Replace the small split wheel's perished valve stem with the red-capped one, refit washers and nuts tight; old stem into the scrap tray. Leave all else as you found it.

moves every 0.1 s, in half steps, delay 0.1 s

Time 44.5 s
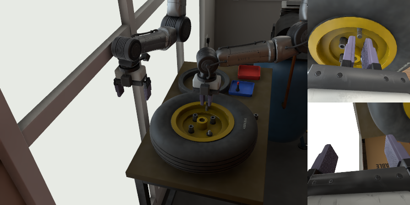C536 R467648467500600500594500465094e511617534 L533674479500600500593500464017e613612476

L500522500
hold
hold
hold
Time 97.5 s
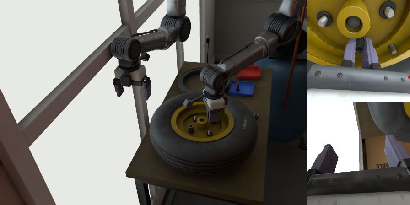C536 R466648467500600500594500465094e511617534 L537683467500600500490500599016e606616506

hold
L494498500502510501500
L496498499500552500500
L500498497500596500500e529504448
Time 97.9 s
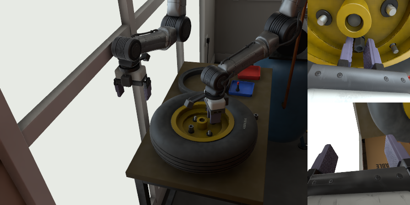C536 R467648467500600500594500465094e511617534 L537683467500600500492500600024e606616506

L501498498500620500500
L498500499502626501500
L496500502502628501500e522494432
L499500502500626500500
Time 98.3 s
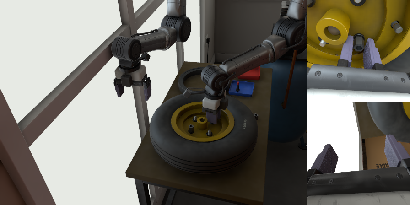C536 R467648467500600500594500465094e511617534 L537683466500600500563500577024e611616494

L502498501500626500500
L499500504502626501500e509484437
L500500503502626501500
L503500500500626500500
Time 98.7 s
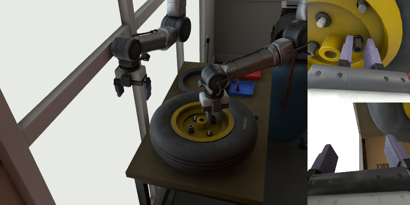C536 R467648467500600500594500465094e511617534 L537683467500600500600500498024e614614481

L503500500500626500500
L500500500500624500500e495474438
L501500498500624500500
L501498496500626500500
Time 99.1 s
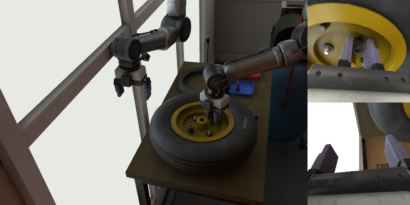C536 R467648467500600500594500465094e511617534 L538683467500600500561500421024e615610469

L500498497501626498500
L497500497501626498500
L496500499500626500500e475464455
L497500500500626500500
